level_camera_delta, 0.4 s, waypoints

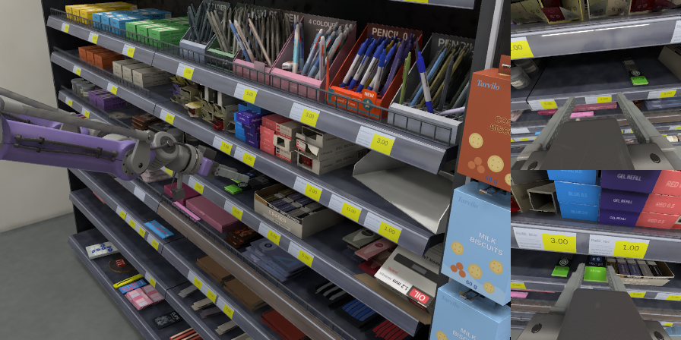R -45 542 1218, 71 47 52, 60 0 -80, 41. L -224 570 1377, 69 51 51, 60 0 -80, 80. Camera 1515, 0 40 92, 100 0 0

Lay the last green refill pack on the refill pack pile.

R471528580500500500498 L484497511500500500500
